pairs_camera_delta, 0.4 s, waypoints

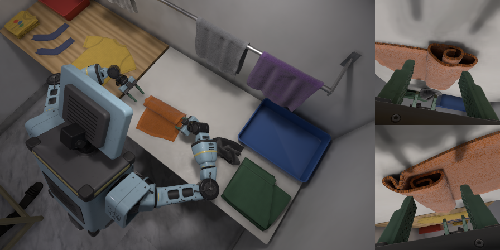R -42 -9 1288, -53 -14 83, -60 76 -26, 60. L -311 -183 1366, 59 64 49, 60 -76 26, 60. Base. Camera 1267, -5 -35 -94

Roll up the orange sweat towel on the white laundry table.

R: position x=-14 y=-29 z=-30 rotation rx=-1.4 ry=-5.4 rz=+7.8 | L: position x=+22 y=-7 z=-41 rotation rx=-7.8 ry=-1.2 rz=-5.0 | base forward=+0 left=+0 turn_left=+0.0
